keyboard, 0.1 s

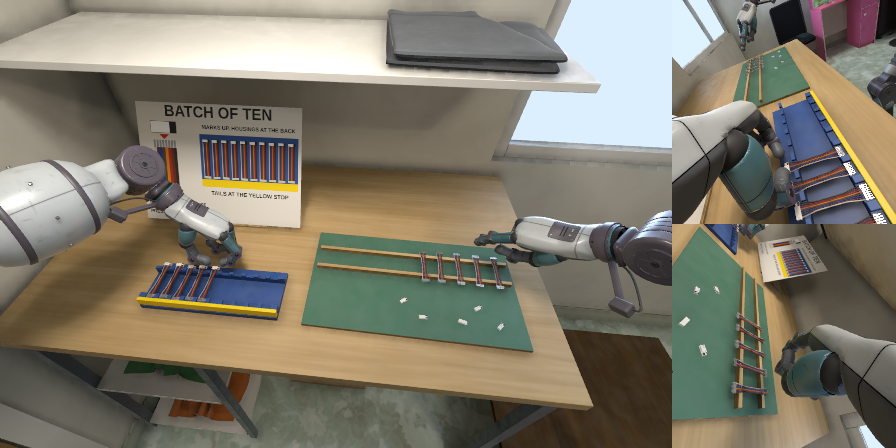R 387 540 437, 10 91 41, -80 -17 57, 0, tips 45 96 117, 41 136 149, 8 49 80. L -274 596 453, -1 98 -19, -100 -1 0, 7, tips 24 -39 133, 26 -77 135, 9 -54 92. Base. Head 0 46. Camera 631, 0 72 70, 100 0 0

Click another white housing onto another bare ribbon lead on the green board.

L> r5 x1
